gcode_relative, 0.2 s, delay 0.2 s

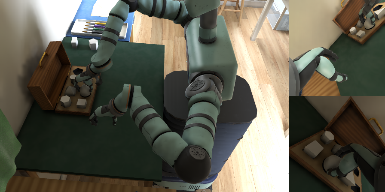R 578 38 863, -1 1 -100, 100 -5 -1, 42, tips 13 10 104, 18 64 105, 4 65 106. L 435 281 962, 0 0 -100, -100 1 0, 55, tips 12 -6 105, 18 -73 106, 3 -73 105. Base. Camera 299 790 1728, -1 -65 -76, -100 -5 5

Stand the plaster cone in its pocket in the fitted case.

T1 G91 G1 X0.9 Y-0.2 Z-0.9 A-0.5 B0.2 C0.0 S27.1
T2 G91 G1 X0.0 Y0.0 Z0.0 A0.0 B0.0 C0.0 S55.4
